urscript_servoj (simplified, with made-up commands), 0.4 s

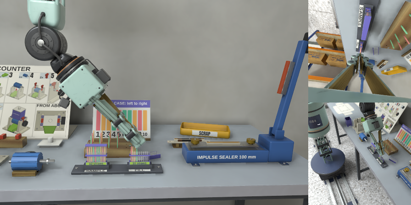R joints -38 56 127 37 -44 2, 721 354 94, 67 -1 -74, 1 100 -1, 3. Torso joints 259. Camera 698 -339 332, 10 98 -19, 100 -9 3
servoj([-0.6556, 0.9708, 2.2178, 0.6376, -0.7741, 0.0325])
rq_move(250)
set_torso([0.259])

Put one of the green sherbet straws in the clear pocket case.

servoj([-0.6554, 0.9815, 2.2133, 0.6338, -0.7782, 0.0372])
rq_move(238)
